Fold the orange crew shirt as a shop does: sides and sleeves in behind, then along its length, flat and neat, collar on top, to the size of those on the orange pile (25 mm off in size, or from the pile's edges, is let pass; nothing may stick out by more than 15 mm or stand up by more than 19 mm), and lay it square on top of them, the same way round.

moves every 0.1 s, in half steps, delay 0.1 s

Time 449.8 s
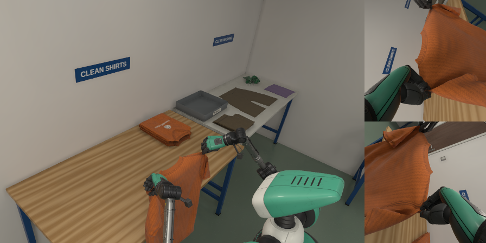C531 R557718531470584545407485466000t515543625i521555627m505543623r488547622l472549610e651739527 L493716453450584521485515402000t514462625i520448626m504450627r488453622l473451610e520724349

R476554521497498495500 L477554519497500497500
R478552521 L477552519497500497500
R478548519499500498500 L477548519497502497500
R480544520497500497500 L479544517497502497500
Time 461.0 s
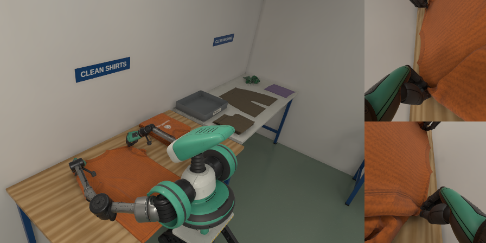C531 R443788627481590540407496464000t515544625i521556627m505543623r488547622l472549610e547751580 L378786548457590511483504401000t514462625i520448626m504450627r488453622l473451610e441743450

R503494503t500488500i501511500m499521503r498527503l497521502
R505494505t501473501i502522499m499531503r500528501l499528500
R505486505t500470501i500521498m499529502r501524499
R504478501t500477499i500515498m501516499r501511498 Lm501511494
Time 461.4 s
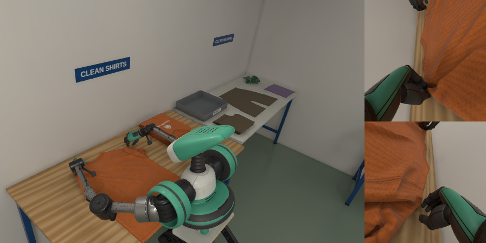C531 R444787628481590540407496465027t515528625i521571626m503568626r487573623l470573611e547751580 L378786547457590510484504401000t514462625i520448626m504450627r488453622l473451610e441743450

R501466496t500490499i500505499m501508499l502507499
R503458490498498501500t500497500
R502454486495498503500
R500454484495498505500
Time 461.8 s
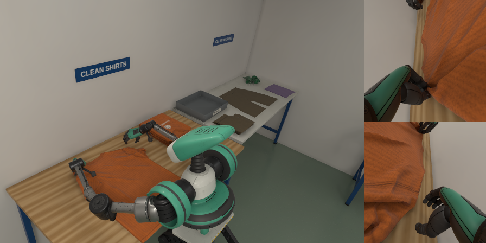C531 R444780627480590539407495464052t515513624i521580625m504580625r487580622l472582609e548750581 L378786547457590510484504401000t515462625i520448626m504450627r488453622l473451610e440743450

R499458481497498505500 L502496501
R499462479497498505500 L501492502
R497468472497498505500 L501488502
R494472466495498505500 L501488504
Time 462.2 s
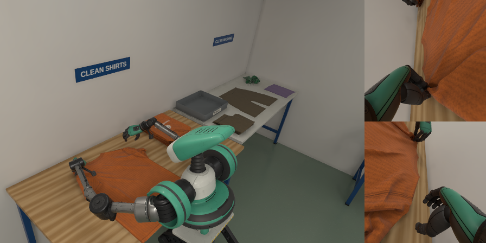C531 R444772623477590536408491463052t515513625i521580625m504580625r487580622l472583609e549749582 L378785548457590510484504401000t515462625i520448626m504450627r488453622l473451610e440742450

R491474454495496505500 L501486504
R489474446492496506500 L503486505
R486476436492496506500 L503486505
R481478429492496508500e501510496 L503486505
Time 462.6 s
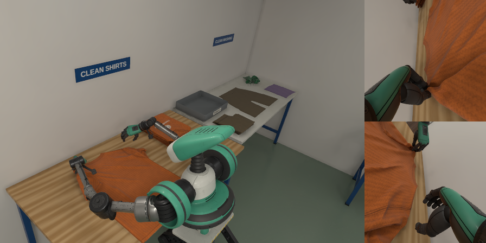C531 R442767613472591532409486462052t515513625i521580625m504580625r487580622l472583609e550751582 L378783549457590510484504401000t515462625i520448626m504450627r488453622l473451610e440741451

R477480422492494508500 L502484507
R475484419492494508500 L504484507
R474486419492494506500 L504484509
R473490421492496506500 L504484509
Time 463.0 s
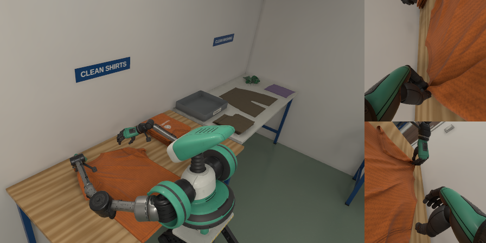C531 R437764597466590526411478459052t515513625i521580625m504580625r487580622l472583609e550753580 L379780550457590510484504401000t515462625i520448626m504450627r488453622l473451610e440740452

R474496425492496506500 L506484510
R475502429492494506500 L506486510
R475506436494494507500 L506488510498500499500
R475508438494496507500 L506488510
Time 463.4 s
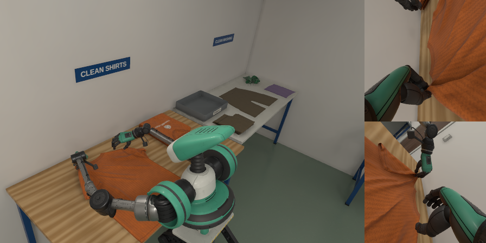C531 R432763582462590520414473458052t515513625i521580625m504580625r487580622l472583609e547756577 L380777552457590510484504401000t515462625i520448626m504450627r488453622l473451610e440739453

R476512442494496507500 L505488512498500501500
R477514446494496507500 L505488512
R480518451495496505500 L506490510
R481518454495496503500 L504492507498500499500
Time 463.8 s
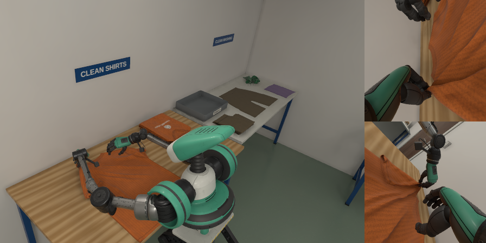C531 R427766570457589515416467456052t515513625i521580625m504580625r487580622l472583609e544760573 L381775554457590509484502401000t515462625i520448626m504450627r488453622l473451610e440738456

R482518458495498503500 L504492507
R481518462495498503500 L504494507498500499500
R482520464497498503500 L504494507498500501500
R486518467497496503500 L504494507
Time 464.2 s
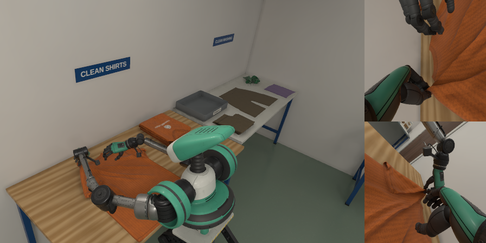C531 R423769562455589511418464456052t515513625i521580625m504580625r487580622l472583609e542762569 L381774556457590508484501401000t515462625i520448626m504450627r488453622l473451610e441737457

R491510479 L503496505
hold
hold
hold
